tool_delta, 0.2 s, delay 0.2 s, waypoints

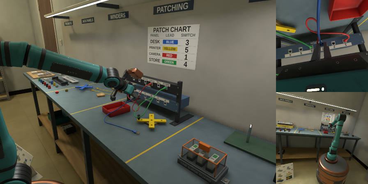R -19 346 977, 53 64 56, -72 0 69, 12. Base. Camera 1284, 0 31 95, 100 0 0

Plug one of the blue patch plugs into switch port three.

R490495534499499498488 B499500500
